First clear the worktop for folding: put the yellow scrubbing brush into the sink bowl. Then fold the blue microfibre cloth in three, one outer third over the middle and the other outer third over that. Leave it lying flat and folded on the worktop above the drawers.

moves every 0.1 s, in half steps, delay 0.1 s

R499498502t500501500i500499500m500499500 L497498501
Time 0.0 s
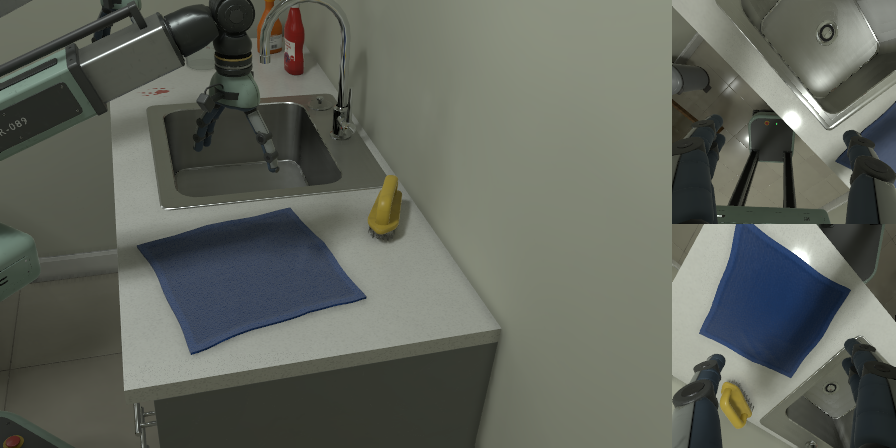C533 R461645525500600500412500548126t500425646i512574647m488574647e439594517 L395636611500600500588500452126t500575645i512426647m488426647e375584597

R508500506501514498500t500512500i500488500m500488500
R524506514502538494500
R538512522506560490500t500510499i500490499m500490499 L500498500
R549514529507574488500t500507499i500490499m500490499
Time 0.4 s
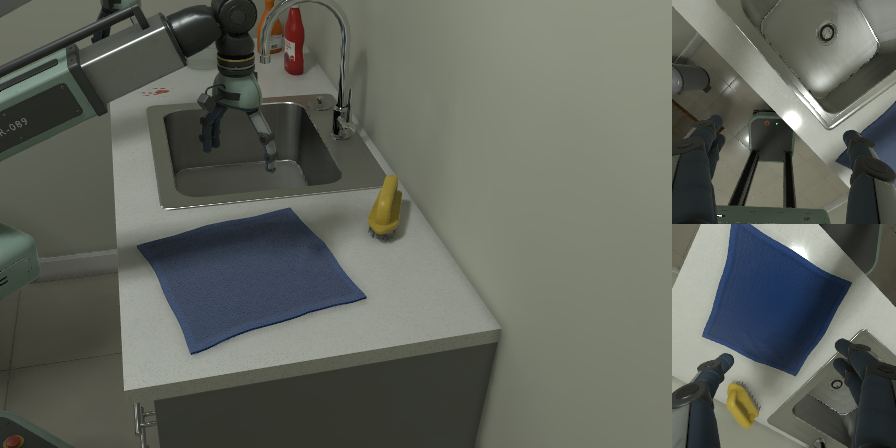C533 R464646526501600501418501557109t500436646i512562647m488562647e440594517 L394636611500600500588500452126t500575645i512426647m488426647e375584597

R552516532510582487500t500506500i500489500m500489500
R553516533512584488500t500506500i500488500m500488500
R556516532514584488500t500506500i500488500m500488500
R556516532515584489500t500507500i500488500m500488500
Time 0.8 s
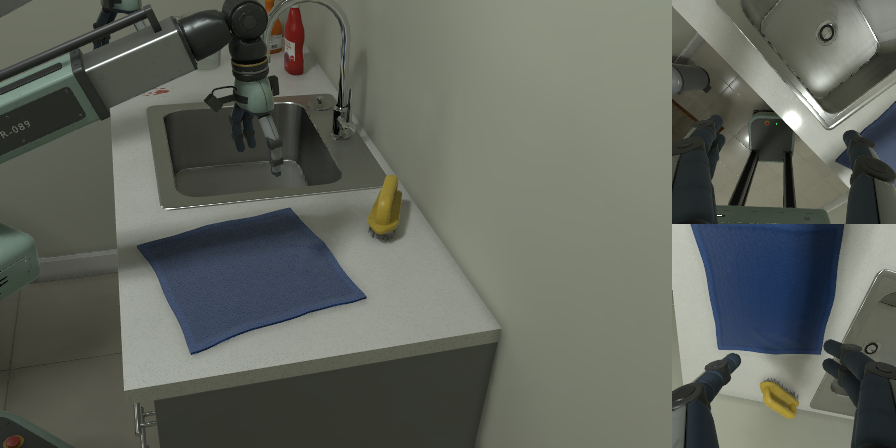C533 R472649530509600503449502586088t500444646i512549647m488549647e444596520 L395636611500600500588500452126t500575645i512426647m488426647e375584597

R556516532517584490500t500508500i500495500m500495500
R554516531519586491500t500509500i500495500m500495500
R554516531522586489500t500509500i500496500m500496500
R554516531524584490500t500504500i500499500m500499500
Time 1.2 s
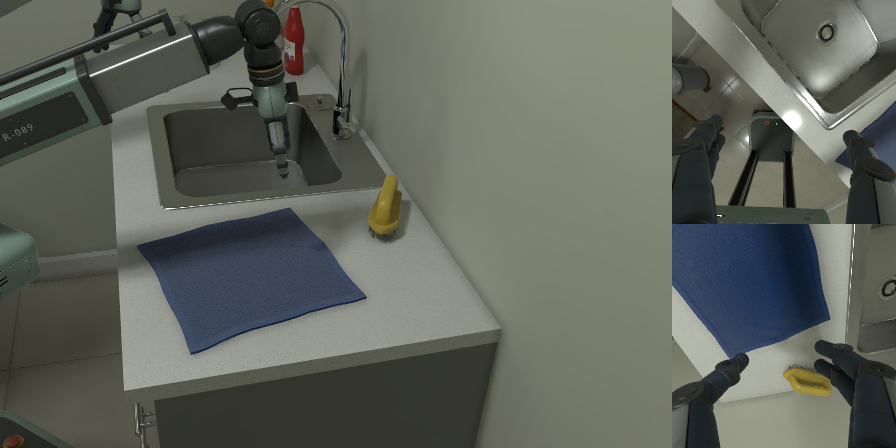C533 R481652535516598506492495600070t500454646i512541647m488541647e448599523 L395636611500600500588500452126t500575645i512426647m488426647e375584597

R556516532524584490500t500505500i500493500m500493500
R555516534525582493500t500504500i500499500m500499500
R555516534526582494500t500508499i500494499m500494499
R553516533528582494500t500502500i500502500m500502500
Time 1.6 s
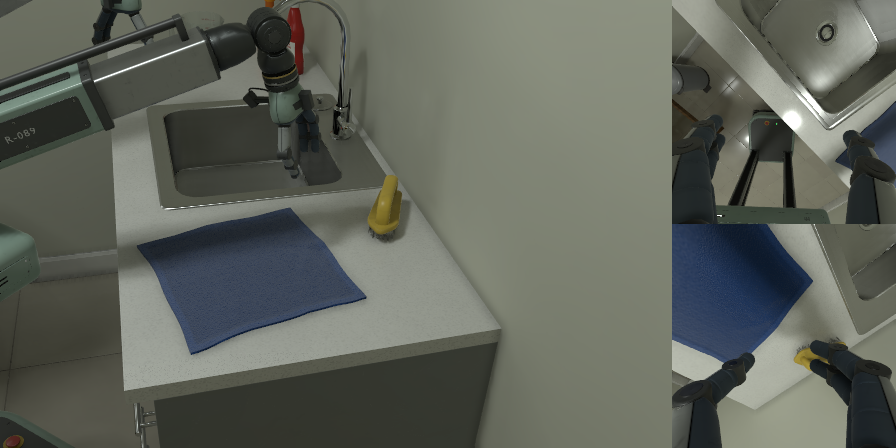C533 R490654540524597509535482592060t500460646i512537647m488537647e452602525 L395636611500600500588500452126t500575645i512426647m488426647e375584597

R554516531531582493500i500502500m500502500
R554516531533582494500
R556518532535580495500
R556518532536580497500
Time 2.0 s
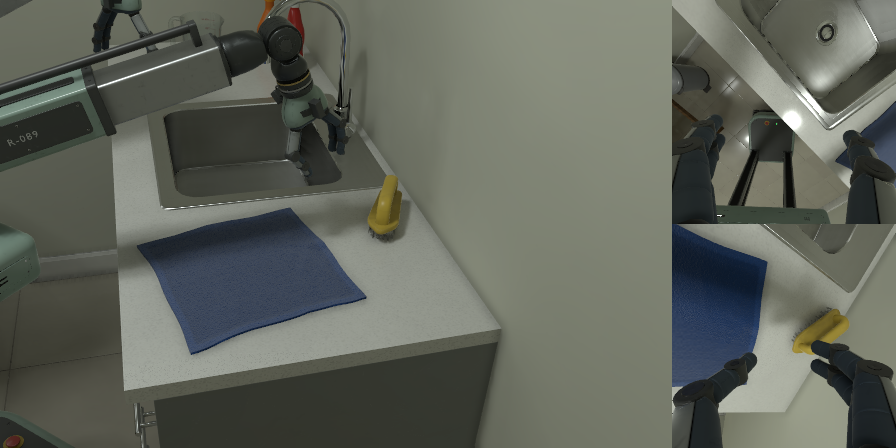C533 R499657545532594513570468564059t500461646i512537646m488537646e456605528 L395636611500600500588500452126t500575645i512426647m488426647e375584597

R561518536536580497500
R566524538538578498500
R577532543538574498500
R589544548536566497500
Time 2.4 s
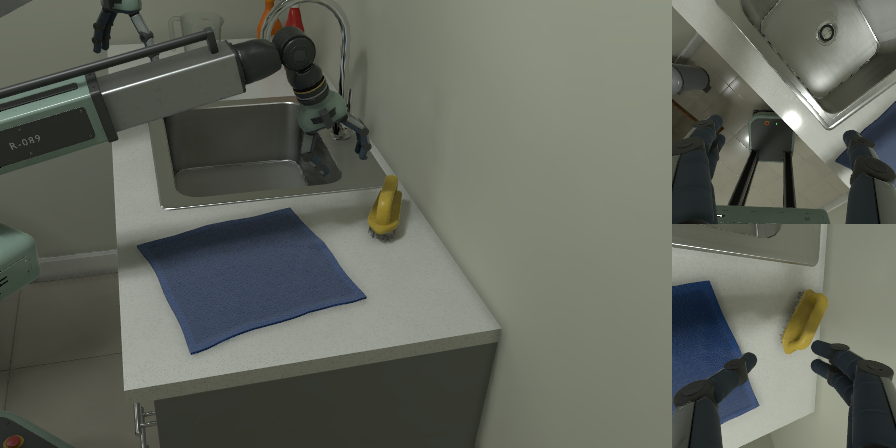C533 R509661551539591515588459523059t500461646i512538646m488538646e461609532 L395636611500600500588500452126t500575645i512426647m488426647e375584597

R589548548529552499500
R579544544520538498500
R556532532513524499500
R532518517
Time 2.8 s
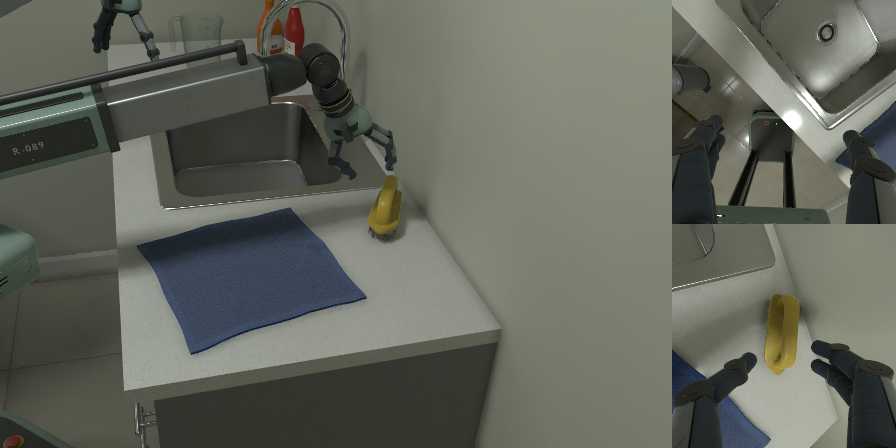C533 R522668558543588517590457492059t500461646i512538646m488538646e472616537 L395636611500600500588500452126t500575645i512426647m488426647e375584597

hold
R503500503
hold
hold
hold
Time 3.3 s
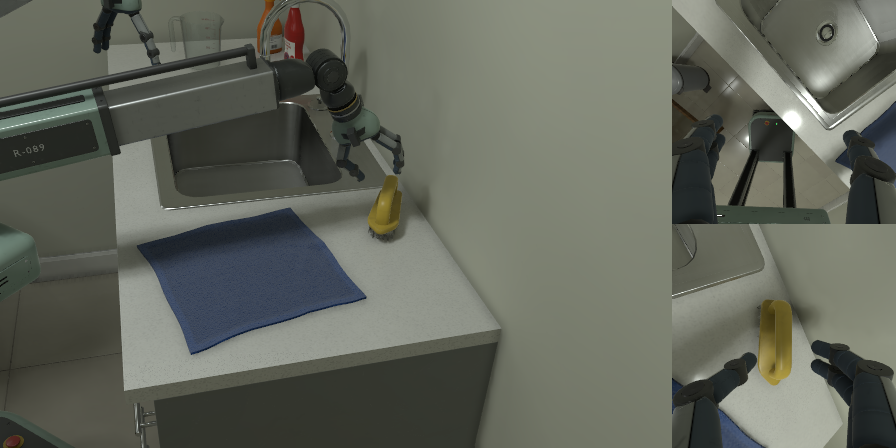C533 R525670559544588518590457487059t500461646i512538646m488538646e475619539 L395636611500600500588500452126t500575645i512426647m488426647e375584597

hold
R497496501
R496494500
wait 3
R500500500t500501500i500499500m500499500
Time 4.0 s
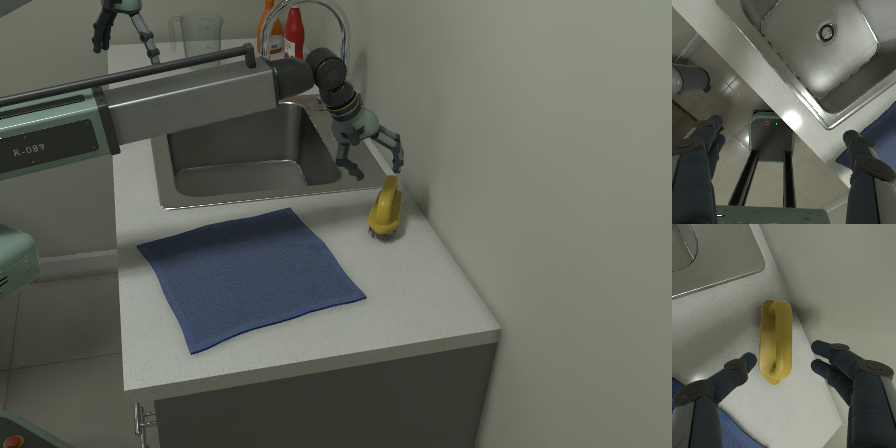C533 R525669559544588518590457487059t500461646i512538646m488538646e475618539 L395636611500600500588500452126t500575645i512426647m488426647e375584597

R507514499502504501500t500505500i500495500m500495500
R516532498505508504500
R522546498505510504500t500505500i500495500m500495500
R525552502t500505500i500495500m500495500
R524552505504506502500t500505500i500495500m500495500
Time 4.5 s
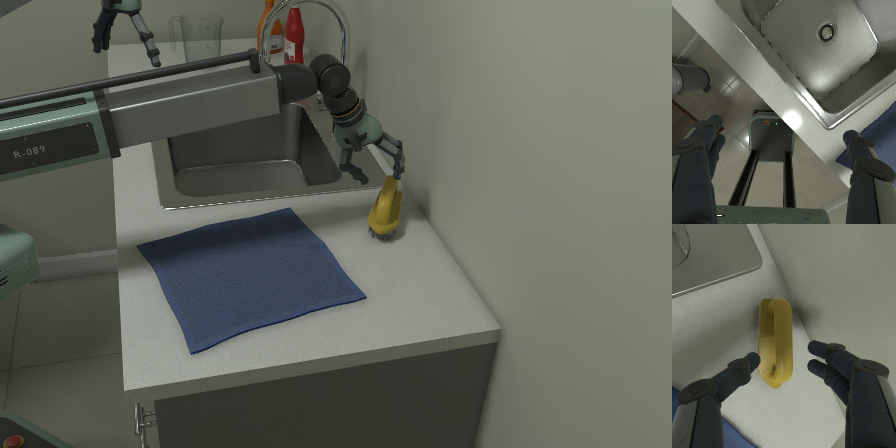C533 R527673559544588518590459484050t500466646i512533646m488533646e477621539 L395636611500600500588500452126t500575645i512426647m488426647e375584597

R523544507t500505500i500495500m500495500
R515530506t500505500i500495500m500495500
R507516503501500498500t500505500i500495500m500495500
Rt500506500i500495500m500495500
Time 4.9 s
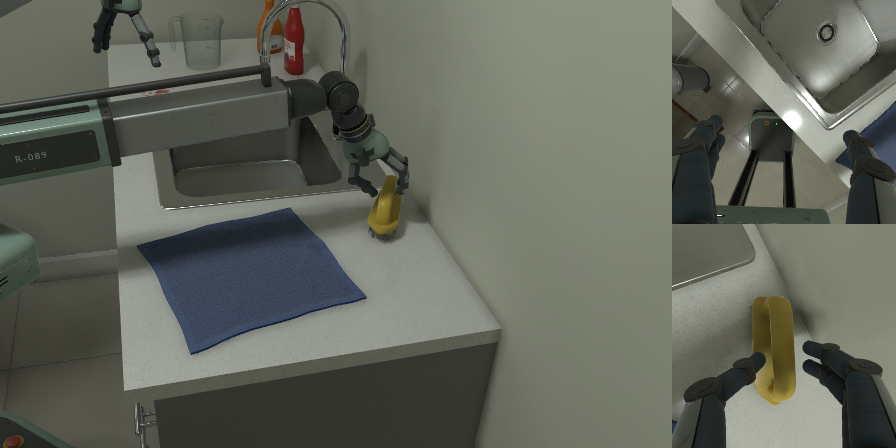C533 R531681560543588518590460481039t500472646i512528647m488527646e481628540 L395636611500600500588500452126t500575645i512426647m488426647e375584597

Rt500505500i500495500m500495500
Rt500505500i500495500m500495500
Rt500505500i500495500m500495500
Rt500505500i500495500m500495500
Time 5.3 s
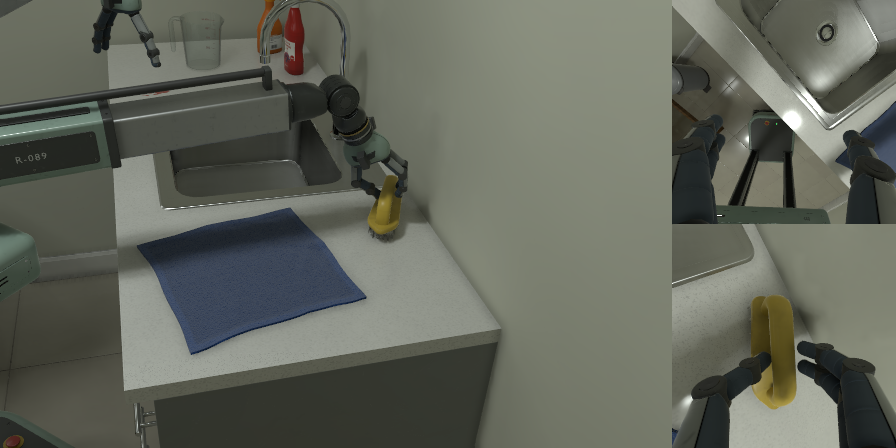C533 R531682560544588518589459481026t500478646i512522646m488522646e481629540 L395636611500600500588500452126t500575645i512426647m488426647e375584597

Rt500501500i500495500m500498500
Rt500503498i500498499m500498499
Rt500508497i500496498m500495498
Rt500512495i500494497m500493497
Rt500512496i500493498m500492498
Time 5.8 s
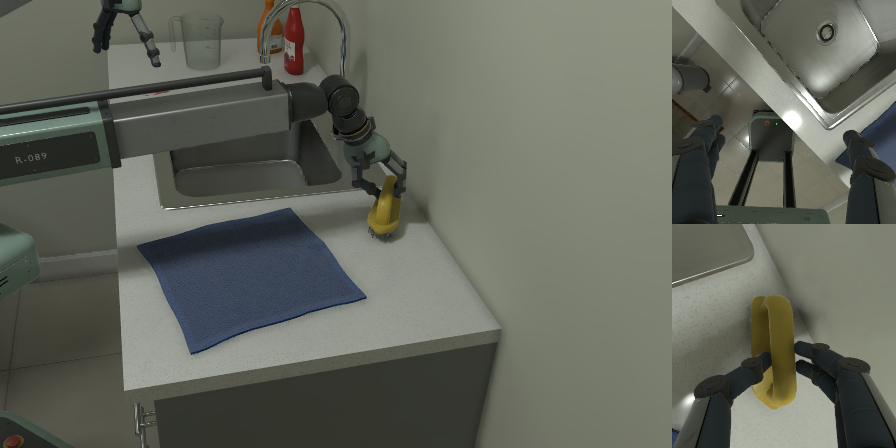C533 R531682560544588518589459481022t500480645i512519646m488519646e481629540 L395636611500600500588500452126t500575645i512426647m488426647e375584597

R497492501 Lt500495500i500506500m500506500
R491468507i500492498m500492498 Lt500488500i500512500m500512500
R480444518500498500500 Lt500488500i500512500m500512500
R457432541499494502500t500509497m500491497 Lt500490500i500511500m500511500
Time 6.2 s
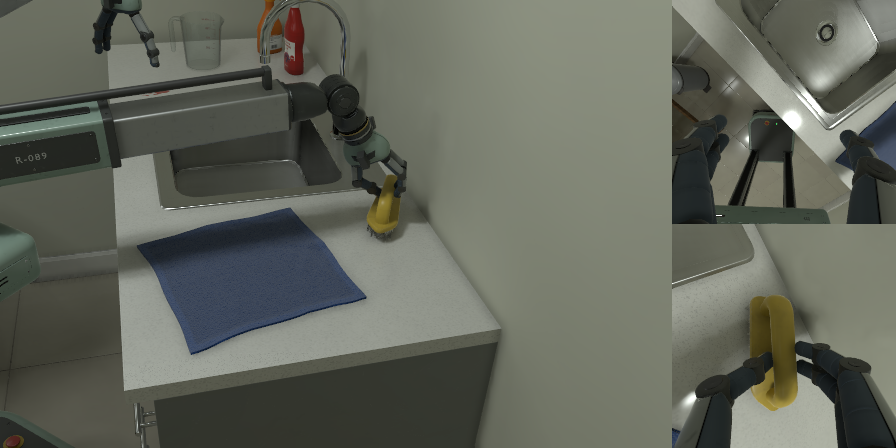C533 R531681560544588518589459481020t500482645i512519646m488519647e481628540 L395636611500600500588500452119t500569646i512433647m488433647e375584597

R430438564499488502500 Lt500493500i500511500m500511500
R408458585499482502500 Lt500495500i500511500m500511500
R396476595499476502500 Lt500495500i500511500m500511500
R389490601499474502500 Lt500494500i500511500m500511500
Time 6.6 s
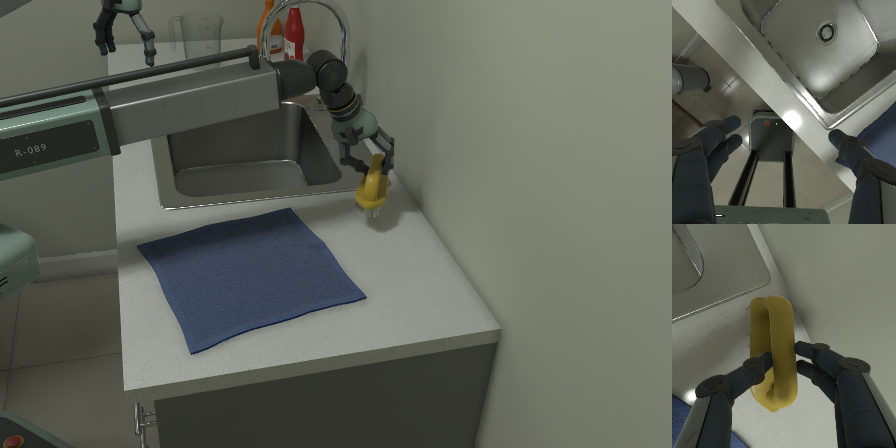C533 R523672568542588520590460486020t500482645i512519646m488519646e474620545 L395636611500600500588500452094t500558646i512447647m488447647e375584597

R388496603499474502500 Lt500492500i500511500m500511500
R388498603499474502500 Lt500491500i500511500m500511500
R388500603500474500500 Lt500491500i500512500m500512500
R388500603500472500500 Lt500491500i500512500m500512500
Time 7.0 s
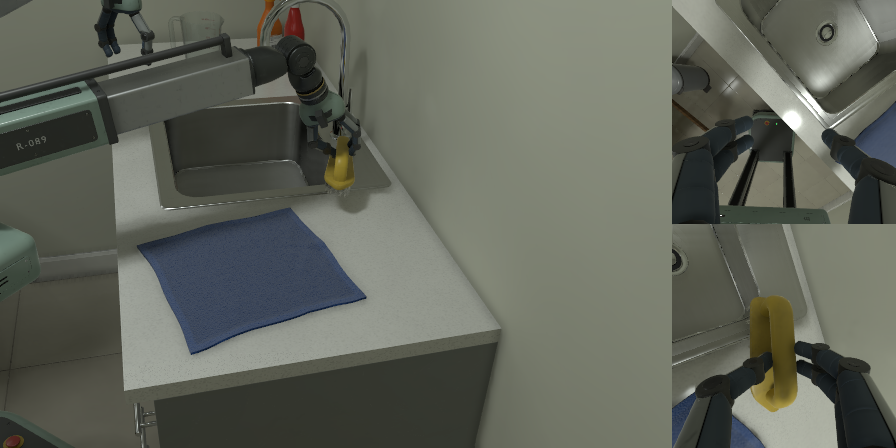C533 R506671584539589525592460499020t500482645i512519646m488519646e461620556 L395636611500600500588500452072t500549646i512460647m488460647e375584597

R388500603500472500500 Lt500491500i500512500m500512500
R388500603500472500500 Lt500490500i500506500m500506500
R388502603500474500500 Lt500489500i500505500m500505500
R389506601503474499500 Lt500488500
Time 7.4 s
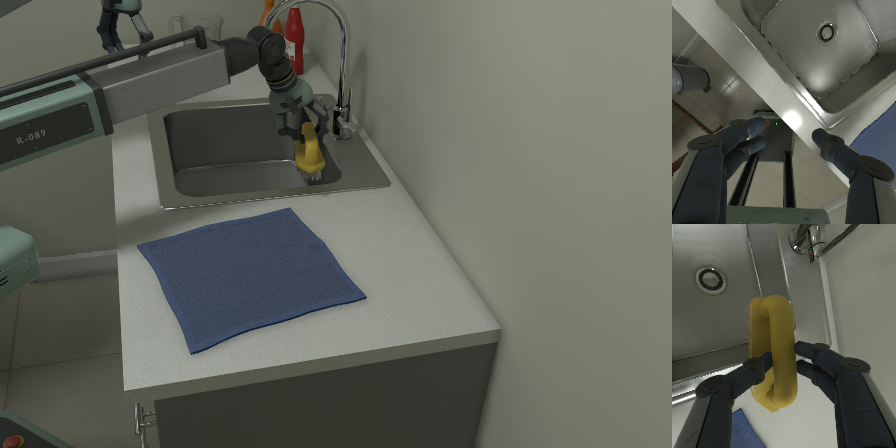C533 R488672600535589530591460512020t500482645i512519646m488519646e448620566 L395636611500600500588500452048t500538646i512473647m488473647e375584597

R390516599503474499500 Lt500496499i500505499m500505499
R403544588503478499500 Lt500489496i500510497m500510497
R417576574502482501500 Lt500495499i500503499m500503499
R443608550500488500500 Lt500490498i500505499m500505499
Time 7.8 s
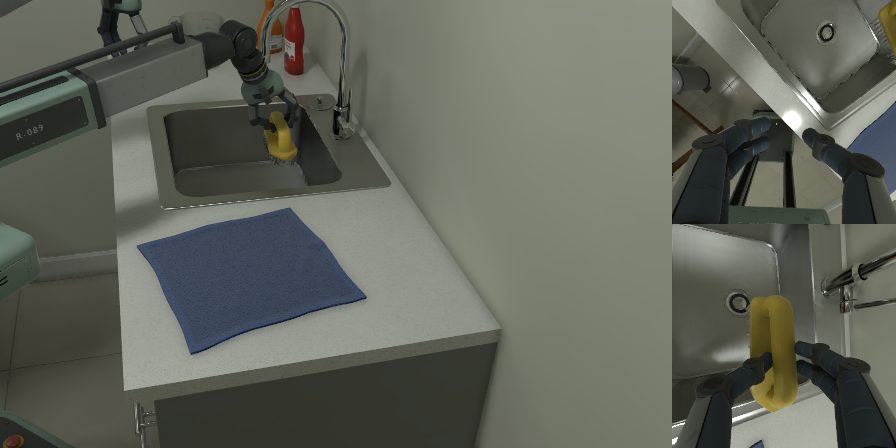C533 R472675616531588535588459524020t500482645i512519646m488519646e435623577 L395636611500600500588500452031t500527645i512479646m488479646e375584597

R464628530 Lt500501502i500495502m500495502
R480642516 Li500495501m500495501
R488646508 Li500495501m500495501
R491640505
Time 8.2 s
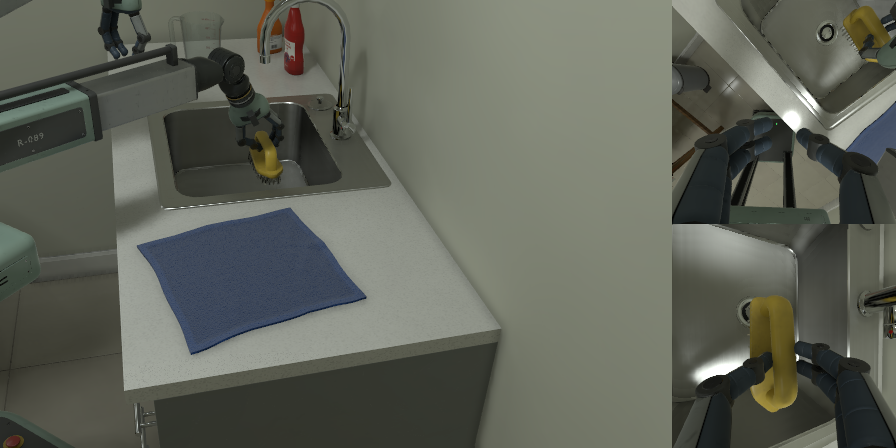C533 R465693622529588537587460529020t500482645i512519646m488519646e430638581 L395636611500600500588500452028t500523645i512478646m488478646e375584597

R494628504
R495604502
R496580500
R497560501
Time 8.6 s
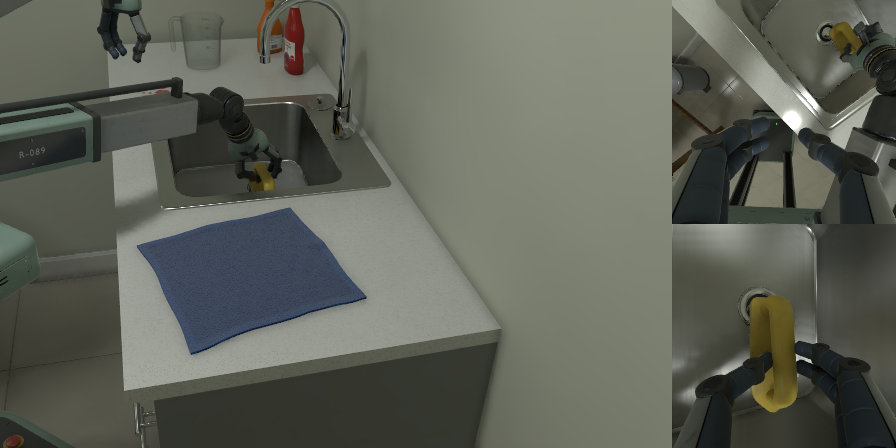C533 R464714623529588537587460529020t500482645i512519646m488519646e430656582 L395636611500600500588500452031t500524646i512476647m488476647e375584597

R498546499
R498530499
hold
hold
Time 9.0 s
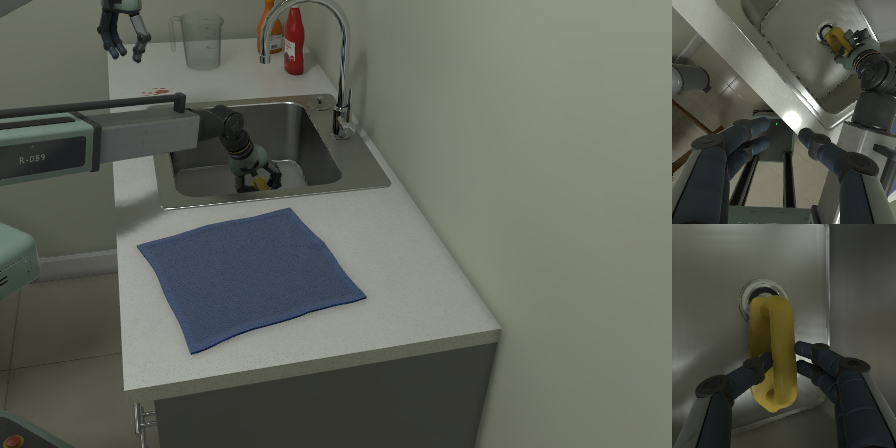C533 R463723624529588537587459529020t500482645i512519646m488519646e430663582 L395636611500600500588500452031t500524646i512476647m488476647e375584597

hold
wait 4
L496496500
hold
hold
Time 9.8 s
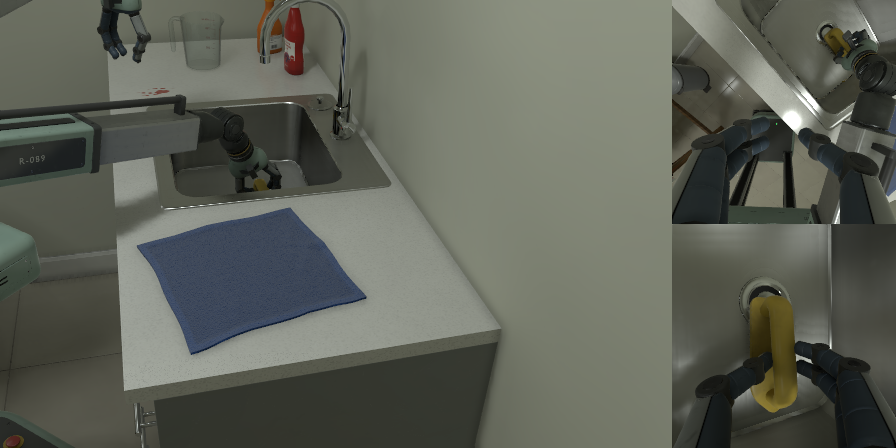C533 R463724623529588537587460529020t500482645i512519646m488519646e430664582 L395636611500600500588500452031t500524646i512476647m488476647e375584597

L498498499
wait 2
R500498500t500505499i500496499m500496499
Rt500500501i500499500m500499500
Rt500498500i500502500m500502500
